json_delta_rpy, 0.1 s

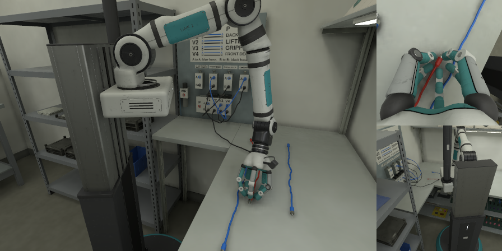R 448 -123 23, -26 -47 -85, -70 69 -17, 30, tips 0 -23 146, 22 -7 146, 14 19 146, -13 18 146, -22 -7 146. Base. Camera 224 -713 530, 1 93 -37, 100 -2 -2

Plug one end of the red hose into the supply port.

{"arm": {"position": {"x": 0.6, "y": 1.4, "z": -1.1}, "grip": 0.10, "thumb": {"thumb_x": 0.0, "thumb_y": 2.1, "thumb_z": -1.2}, "index": {"index_x": -2.3, "index_y": 1.2, "index_z": -1.3}, "middle": {"middle_x": -0.7, "middle_y": -1.1, "middle_z": -1.3}, "ring": {"ring_x": 0.9, "ring_y": -2.1, "ring_z": -1.4}, "little": {"little_x": 2.2, "little_y": 1.4, "little_z": -1.5}}}
